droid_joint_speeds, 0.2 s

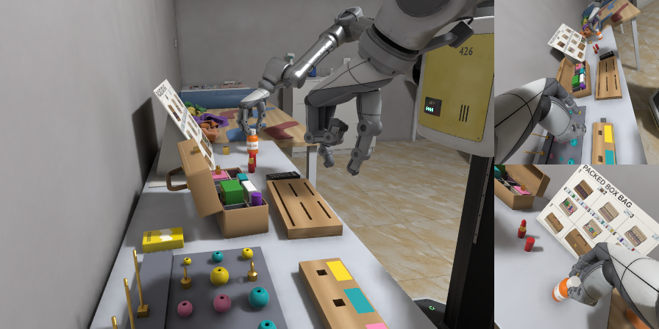R joints 95 110 -123 128 60 -23 40, 509 -478 86, 3 2 -100, 97 24 3, 17, tips 16 32 134, 27 65 135, 7 66 135, -11 47 60. L joints 114 97 -109 132 115 -41 -14, 504 287 204, 0 0 -100, -50 87 0, 13, tips 15 -30 134, 16 -71 136, 7 -47 79, -11 -43 71. Torso joints 628. Base. Camera 698 730 354, -13 -94 -31, -99 15 -3

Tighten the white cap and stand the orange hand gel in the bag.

[-0.20, -0.05, 0.03, 0.18, -1.40, -0.63, 2.18, 0.98, 0.000, 0.000, 0.000, 0.000, 0.000, 0.000, 0.000, 0.000, 0.000, 0.000, 0.000, 0.000, 0.00, 0.00, 0.00, 0.00, 0.00, 0.00, 0.00, 0.87, 0.000, 0.000, 0.000, 0.000, 0.000, 0.000, 0.000, 0.000, 0.000, 0.000, 0.000, 0.000, 0.000, 0.000, 0.000, 0.00]
